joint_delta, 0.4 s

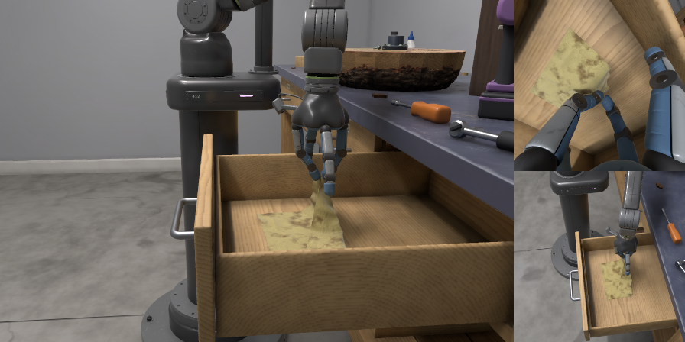R joints -64 67 -59 93 -115 -60 74, 505 207 707, 0 -1 -100, 0 100 -1, 0, tips 0 -2 147, 89 0 145, 2 12 148, -90 0 145. Camera 1273 22 953, -95 9 -30, 9 100 0

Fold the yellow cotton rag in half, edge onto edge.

R506494527475475512344500t500516490i500500500m498476485r500500500
